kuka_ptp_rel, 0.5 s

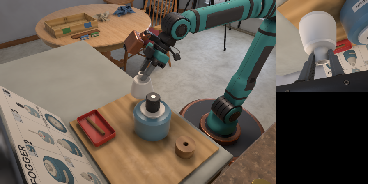R joints 36 -16 110 1 49 -1, 522 -329 165, 48 -34 -81, 57 82 0, 29. Camera 1109 20 635, -65 -41 -63, -53 85 -1

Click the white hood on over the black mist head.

PTP_REL {A1 -5.07, A2 2.08, A3 -11.64, A4 1.33, A5 9.49, A6 -2.05}
GRIP(0.4)
